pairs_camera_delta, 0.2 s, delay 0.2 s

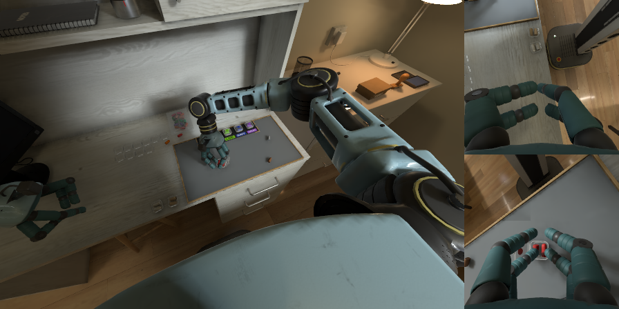R -57 32 599, 16 84 52, -96 2 27, 10, tips 19 -13 131, 19 12 131, -19 13 130, -19 -13 130. L -383 138 385, 41 42 81, 20 82 -53, 0, tips 1 0 132, 19 -13 105, -19 -13 106, -19 12 105. Base. Head -22 57. Camera 562, 0 -54 -84

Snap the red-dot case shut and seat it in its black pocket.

R: position x=-3 y=-3 z=-4 rotation rx=+0.2 ry=+0.0 rz=+0.0 grip=+2 thumb thumb_x=+0 thumb_y=-1 thumb_z=+0 index index_x=+0 index_y=+1 index_z=+0 middle middle_x=+0 middle_y=+2 middle_z=+1 ring ring_x=+0 ring_y=-2 ring_z=+1 | L: position x=+0 y=+0 z=+0 thumb thumb_x=+0 thumb_y=+0 thumb_z=+0 index index_x=+0 index_y=+0 index_z=+0 middle middle_x=+0 middle_y=+0 middle_z=+0 ring ring_x=+0 ring_y=+0 ring_z=+1 | base forward=+0 left=+0 turn_left=+0.0
